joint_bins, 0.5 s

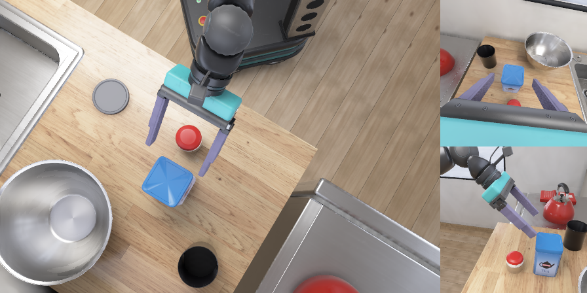R joints -72 102 101 -20 -61 28, 371 714 1112, 48 51 -71, 73 -69 0, 108. Torso joints 651. Camera 309 817 1842, -3 -13 -99, -97 23 0

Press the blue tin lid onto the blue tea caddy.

126 132 121 127 124 128 215 128
